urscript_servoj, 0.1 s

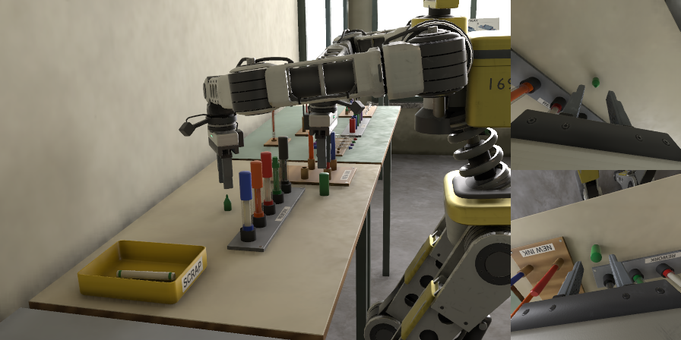R joints 83 49 -97 136 -102 85 -91, 289 -149 87, 0 0 -100, 3 100 0, 48. L joints 84 5 -95 67 -94 83 93, 496 -15 72, 0 0 -100, 51 -86 0, 41. Torso joints 379. Base. Camera 73 1201 464, 27 -92 -28, -96 -26 -5
servoj([1.4453, 0.8607, -1.6856, 2.3761, -1.7836, 1.4857, -1.5849]) # right
rq_move(144) # right
servoj([1.4588, 0.0893, -1.6507, 1.1709, -1.6380, 1.4456, 1.6218]) # left
rq_move(161) # left
set_torso([0.379])
set_base([0.000, 0.000, 0.0000])

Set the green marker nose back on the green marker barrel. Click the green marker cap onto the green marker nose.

servoj([1.4202, 0.8548, -1.7032, 2.3589, -1.8194, 1.4695, -1.5906]) # right
servoj([1.4294, 0.0813, -1.6648, 1.1493, -1.6556, 1.4180, 1.6123]) # left
set_base([0.000, 0.000, -0.0004])
